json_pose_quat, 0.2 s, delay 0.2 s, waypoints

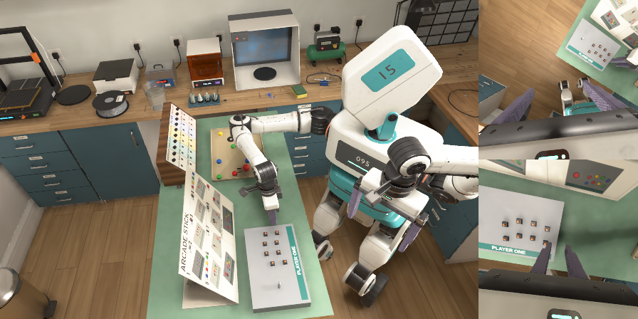R 402 -174 917, -7 6 -100, -61 -80 0, 35. L 404 176 1223, 0 0 -100, 0 -100 0, 128. Base. Camera 924 288 1951, -45 -53 -72, -71 70 -7
{"right": {"position": [0.402, -0.174, 0.917], "rotation": [0.016, -0.947, 0.320, 0.042], "gripper": 0.035}, "left": {"position": [0.404, 0.176, 1.223], "rotation": [0.001, 1.000, 0.001, 0.000], "gripper": 0.128}, "base": [0.000, 0.000, 0.000]}

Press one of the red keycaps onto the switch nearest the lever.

{"right": {"position": [0.347, -0.252, 0.924], "rotation": [0.010, -0.959, 0.281, 0.034]}, "left": {"position": [0.404, 0.176, 1.224]}, "base": [0.000, 0.000, 0.001]}
